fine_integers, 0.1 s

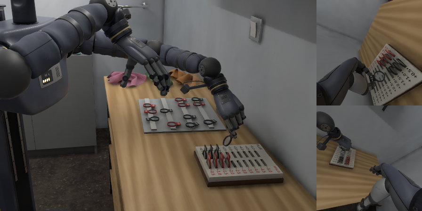R 495 -120 314, 0 0 -100, 100 0 0, 96, tips 15 -12 123, 21 106 124, 4 106 125, -13 107 122, -28 104 102. L 725 88 115, 37 14 -92, -41 91 -2, 9, tips 16 -30 124, 15 -63 125, 6 -45 65, -10 -43 58, -22 -41 53. Base. Camera 782 -933 627, -27 88 -39, 95 30 3
49470,-12017,31381,-22214,-22215,2,9600,1494,-1204,12306,2111,10564,12424,395,10632,12533,-1254,10668,12163,-2815,10435,10223,72463,8847,11541,-5796,26748,899,855,1578,-3021,12403,1550,-6292,12520,638,-4461,6456,-971,-4256,5812,-2182,-4101,5286,0,0,0

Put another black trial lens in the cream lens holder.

49446,-11946,31392,-22213,-22217,4,9600,1492,-1200,12307,2112,10562,12425,393,10631,12533,-1256,10666,12164,-2816,10434,10224,72754,8482,10225,-5775,26676,884,0,1641,-3695,12239,1625,-5703,12393,631,-4483,6527,-976,-4239,5823,-2156,-4104,5284,0,0,-3
